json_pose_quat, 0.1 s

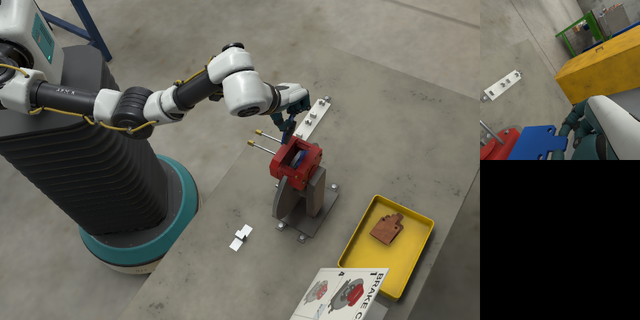R 686 -339 1115, 27 -18 -95, 56 83 0, 7, tips 17 31 107, 18 61 109, 6 45 63, -10 43 56, -22 42 51. Base. Camera 605 -937 1950, -5 53 -85, 99 -10 -13
{"arm": {"position": [0.686, -0.339, 1.115], "rotation": [0.155, 0.288, 0.944, -0.048], "gripper": 0.007, "thumb": [0.017, 0.031, 0.107], "index": [0.018, 0.061, 0.109], "middle": [0.006, 0.045, 0.063], "ring": [-0.010, 0.043, 0.056], "little": [-0.022, 0.042, 0.051]}, "base": [0.000, 0.000, 0.000]}

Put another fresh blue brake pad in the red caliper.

{"arm": {"position": [0.690, -0.373, 1.105], "rotation": [0.135, 0.325, 0.935, -0.049], "gripper": 0.000, "thumb": [0.019, 0.048, 0.097], "index": [0.022, 0.042, 0.097], "middle": [0.006, 0.044, 0.063], "little": [-0.021, 0.041, 0.052]}}
